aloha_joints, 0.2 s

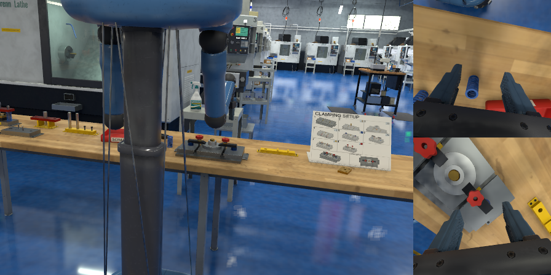R joints 2 15 109 0 -114 118, 532 -230 205, 17 -1 -98, 85 -50 15, 64. L joints 9 -4 119 0 -114 -9, 390 267 129, 0 0 -100, 0 100 0, 64. Torso joints 816. Base. Camera -1271 -473 600, 95 18 -27, 21 -98 5
[0.163, -0.078, 2.072, -0.002, -1.991, -0.163, 0.68, 0.030, 0.261, 1.901, -0.002, -1.987, 2.063, 0.68, 0.816, 0.000, 0.000, 0.000]

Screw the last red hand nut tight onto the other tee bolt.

[0.163, -0.078, 2.073, -0.002, -1.991, -0.163, 0.68, 0.031, 0.261, 1.905, 0.000, -1.987, 2.064, 0.68, 0.816, 0.000, 0.000, 0.000]
